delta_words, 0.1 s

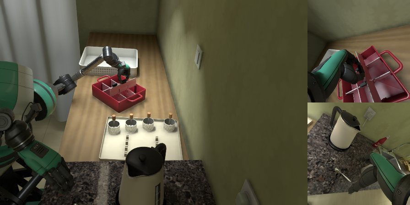R -239 650 529, -1 100 0, 96 0 -29, 96, tips 15 -12 123, 21 106 124, 4 106 125, -13 107 122, -28 104 102. L -109 820 1405, 0 100 2, -67 1 -74, 16, tips 16 -25 124, 15 -67 125, 6 -45 63, -10 -42 56, -22 -42 51. Base. Camera 960, 5 56 82, 100 -8 0

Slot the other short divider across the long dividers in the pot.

R right 0 L down 5 close 15t501491498i501509498m500500500r500500500l500500500 B500500500
